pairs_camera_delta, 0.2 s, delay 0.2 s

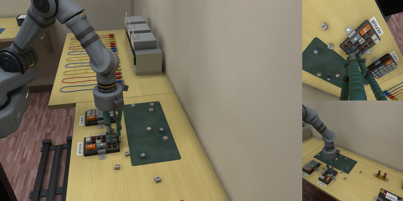R -145 126 993, 1 84 54, -98 11 -15, 27. Base. Camera 687, -1 -84 -54

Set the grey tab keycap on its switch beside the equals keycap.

position x=+0 y=-2 z=-1 rotation rx=+0.0 ry=+0.0 rz=+0.1 grip=-2 | base forward=+0 left=+0 turn_left=+0.0
